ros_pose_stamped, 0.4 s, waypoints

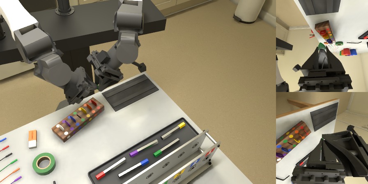R 507 -18 112, 18 70 -69, 1 71 71, 1. L 508 -1 109, 1 -71 -70, 99 12 -11, 26. Camera 1039 -135 709, -58 30 -76, 39 92 6
right_pose: {position: {x: 0.5068, y: -0.0181, z: 0.1119}, orientation: {x: 0.038, y: 0.920, z: 0.382, w: 0.085}}
right_gripper: {position: 0.0011}
left_pose: {position: {x: 0.5081, y: -0.0007, z: 0.1087}, orientation: {x: 0.597, y: 0.703, z: -0.293, w: 0.252}}
left_gripper: {position: 0.0259}

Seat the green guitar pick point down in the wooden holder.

right_gripper: {position: 0.0000}
left_pose: {position: {x: 0.5088, y: -0.0009, z: 0.1086}, orientation: {x: 0.598, y: 0.702, z: -0.292, w: 0.253}}
left_gripper: {position: 0.0408}
